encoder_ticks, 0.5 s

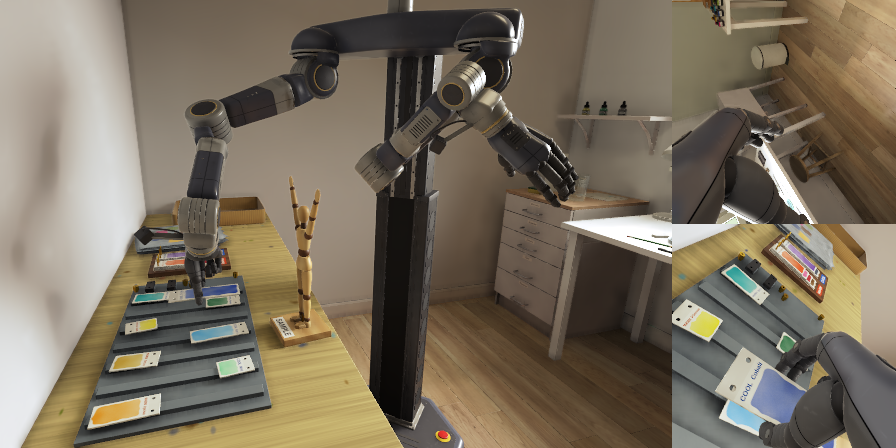R joints 28 66 -113 54 74 -96 169, 453 -294 136, -2 -2 -100, -69 -72 2, 51, tips 15 14 125, 24 80 126, 6 80 125, -10 41 61, -21 40 56. L joints -70 46 82 135 -95 -93 -35, 200 342 399, -70 29 -65, -58 -76 29, 96, tips 15 12 123, 21 -106 124, 4 -106 125, -13 -107 122, -28 -104 102. Torso joints 730. Base. Camera 1055 358 533, -86 -44 -27, -46 89 1
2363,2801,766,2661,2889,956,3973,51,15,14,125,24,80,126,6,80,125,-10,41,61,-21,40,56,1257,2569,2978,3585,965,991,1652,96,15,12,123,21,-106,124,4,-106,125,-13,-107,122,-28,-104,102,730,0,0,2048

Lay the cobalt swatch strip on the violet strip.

2615,2848,657,2865,2836,1002,3962,37,15,18,125,24,78,125,6,78,125,-10,41,61,-21,40,56,1256,2568,2979,3584,966,991,1653,96,15,12,123,21,-106,124,4,-106,125,-13,-107,122,-28,-104,102,731,0,0,2048
